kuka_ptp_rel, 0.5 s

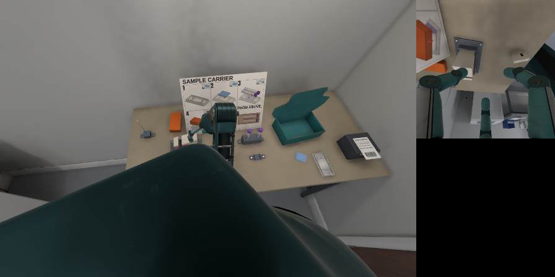R joints -64 20 114 10 -101 -155, 192 392 954, -39 6 -92, -59 -78 20, 77, tips 0 -47 152, 41 23 152, -41 23 152. Torso joints 699. Base. Head 64 60. Camera 59 60 1578, 22 45 -87, 90 -44 0

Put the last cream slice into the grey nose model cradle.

PTP_REL {A1 -0.02, A2 0.49, A3 0.48, A4 0.03, A5 -0.95, A6 0.18}
GRIP(77.8)
SET_torso({t1 -34.4})
